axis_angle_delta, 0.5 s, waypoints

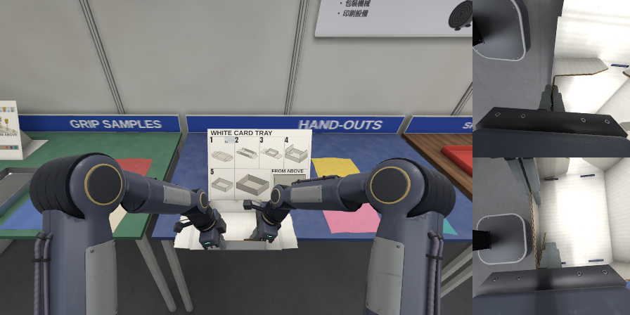R 494 -59 831, 0 38 -93, 100 0 0, 0. L 469 46 833, 0 -34 -94, 100 0 0, 2. Base. Camera 60 0 1511, 80 0 -61, 0 -100 0

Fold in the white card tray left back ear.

right position: 2.0 -2.0 1.0; rotation: -0.95 0.23 0.19 0.6
left position: -0.1 0.0 0.0; rotation: 0.07 0.99 0.10 0.4; gripper: 0.0
base: -0.1 0.0 0.0
